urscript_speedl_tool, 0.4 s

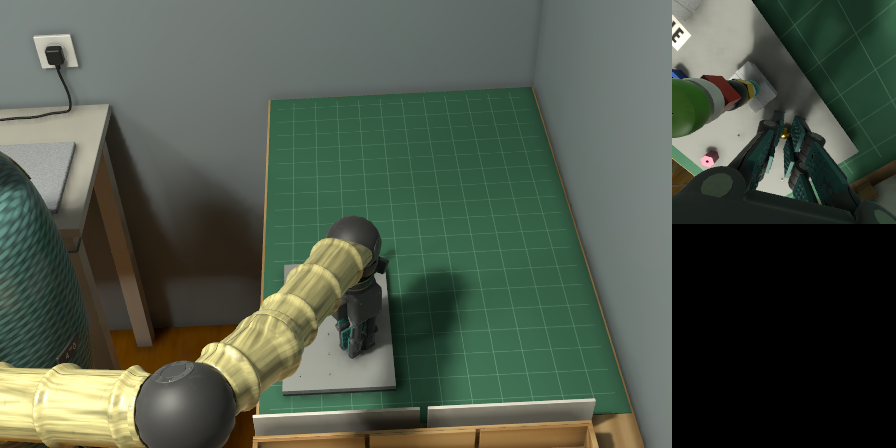R -18 1284 1106, 0 100 0, 59 0 -81, 12. Camera 1315, -3 67 74, 100 4 0

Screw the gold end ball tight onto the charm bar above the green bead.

speedl(in_tool([-0.001, 0.000, -0.028, 0.00, 0.00, -0.09]), a=5)
rq_move(255)
